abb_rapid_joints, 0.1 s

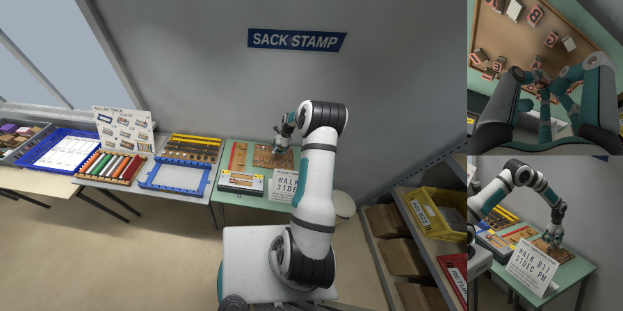R joints 13 49 84 0 47 110, 660 -138 78, 0 0 -100, -55 -84 0, 16, tips 0 -23 147, 26 -9 109, 7 10 147, -7 11 146, -26 -8 108. Torso joints 731. Base. Camera 19 182 851, 62 -2 -78, -4 -100 0
MoveAbsJ [13.0,49.1,84.1,0.0,46.9,110.3], vmax, fine, tool0;
g_MoveTo 16.2;
Set_thumb [0.0,-22.9,147.0];
Set_index [25.9,-8.5,108.6];
Set_middle [7.2,10.2,146.9];
Set_ring [-7.3,10.7,146.5];
Set_little [-25.7,-7.9,108.5];
Set_torso [730.5];
Set_base [0.0,0.0,0.0];

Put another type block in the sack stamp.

MoveAbsJ [8.4,41.7,91.8,0.1,47.9,100.2], vmax, fine, tool0;
g_MoveTo 1.7;
Set_thumb [0.0,-14.2,143.2];
Set_index [26.0,-8.6,108.8];
Set_middle [3.5,3.1,142.9];
Set_ring [-3.8,4.4,142.5];
Set_little [-25.8,-7.9,108.4];
Set_base [-0.1,0.1,0.0];
